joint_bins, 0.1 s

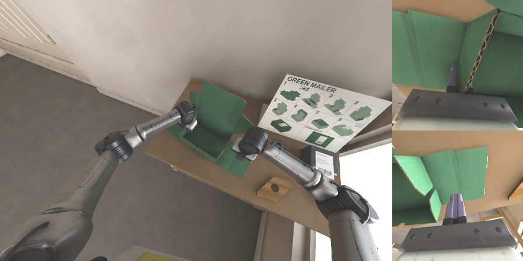R joints 49 37 -65 114 60 -100 90, 439 -150 93, 0 0 -100, -39 -92 0, 0. L joints 50 23 -63 80 53 -90 24, 563 130 20, 1 -1 -100, -40 -91 0, 3. Torso joints 382. Base. Head 12 63. Camera 222 13 692, 45 9 -89, 20 -98 0

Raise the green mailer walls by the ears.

122 140 129 132 127 136 120 0 128 128 128 128 128 128 128 1 128 128 128 128 128 128
